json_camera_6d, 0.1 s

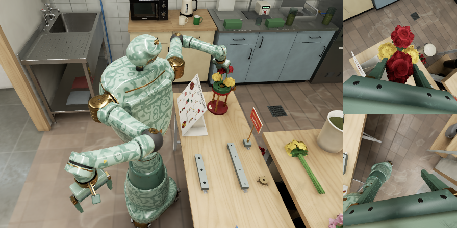R -273 299 839, -2 72 70, -70 49 -52, 110. L 362 -312 1645, 29 36 89, 77 45 -44, 65. Base. Camera 2118, 2 -72 -70
{"right": {"position": [-0.273, 0.299, 0.839], "rotation": [0.716, 0.500, -0.488, -0.698, 0.488, -0.524], "gripper": 0.110}, "left": {"position": [0.362, -0.312, 1.645], "rotation": [0.561, -0.815, 0.146, 0.774, 0.454, -0.442], "gripper": 0.065}, "base": [0.000, 0.000, 0.000]}

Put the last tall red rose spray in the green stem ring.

{"right": {"position": [-0.273, 0.299, 0.839], "rotation": [0.715, 0.500, -0.488, -0.698, 0.488, -0.523], "gripper": 0.110}, "left": {"position": [0.361, -0.311, 1.647], "rotation": [0.561, -0.815, 0.144, 0.773, 0.454, -0.443], "gripper": 0.064}, "base": [0.000, 0.000, 0.000]}
